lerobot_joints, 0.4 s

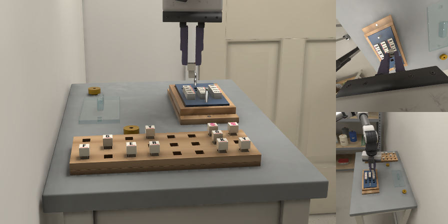R joints -14 108 92 117 75 80 19, 546 -309 965, 0 0 -100, 86 -50 0, 15. Torso joints 651. Base. Camera 1052 552 1168, -44 -84 -30, -88 47 0
{"j1.pos": -13.7, "j2.pos": 108.1, "j3.pos": 92.3, "j4.pos": 116.5, "j5.pos": 74.8, "j6.pos": 80.1, "j7.pos": 19.0, "grip.pos": 14, "t1.pos": 650.6, "forward.pos": 0.0, "left.pos": 0.0, "turn_left.pos": 0.0}

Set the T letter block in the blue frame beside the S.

{"j1.pos": -9.5, "j2.pos": 108.0, "j3.pos": 95.2, "j4.pos": 118.6, "j5.pos": 76.7, "j6.pos": 76.9, "j7.pos": 4.5, "grip.pos": 0, "t1.pos": 650.6, "forward.pos": -0.2, "left.pos": 0.0, "turn_left.pos": 0.0}
